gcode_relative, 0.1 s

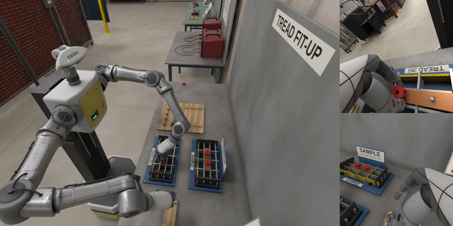R 628 -401 151, -5 50 -87, 99 10 0, 21, tips 14 25 134, 17 77 136, 7 47 80, -11 43 71. L 563 -144 59, 1 -1 -100, 80 61 0, 23, tips 15 -28 134, 26 -67 136, 7 -68 135, -11 -46 60. Base. Camera 730 -753 959, -14 74 -66, 99 17 -3

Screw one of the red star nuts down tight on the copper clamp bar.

T1 G91 G1 X0.0 Y0.0 Z0.0 A0.0 B0.0 C0.0 S21.4
T2 G91 G1 X0.7 Y-0.3 Z-0.1 A-0.2 B0.4 C-2.1 S9.0
T2 M100 (thumb) -1.0 11.0 3.0
T2 M100 (index) 0.9 -6.0 2.0
T2 M100 (middle) 0.0 -5.0 2.0
